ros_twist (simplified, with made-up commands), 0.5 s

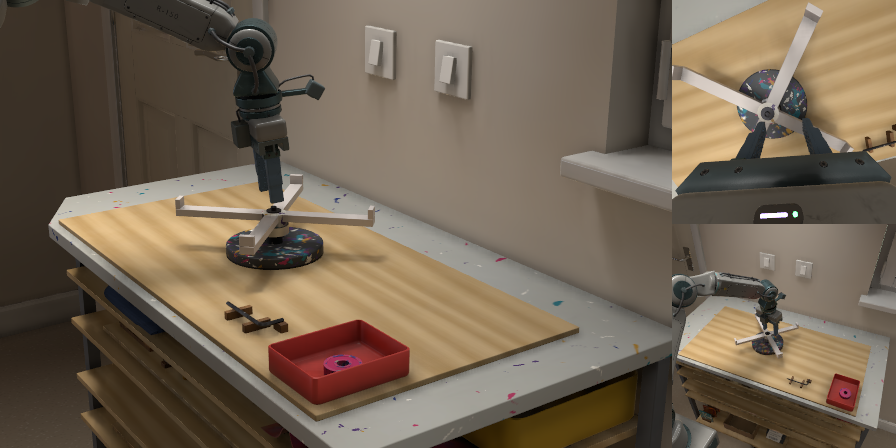R 652 -111 125, 10 -1 -99, -24 -97 -2, 52. Camera -106 -1462 599, 52 79 -33, 84 -55 -1

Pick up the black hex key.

twist: {linear: {x: -0.151, y: -0.191, z: 0.005}, angular: {x: -0.11, y: -0.73, z: 0.24}}
gripper: {position: 0.082}
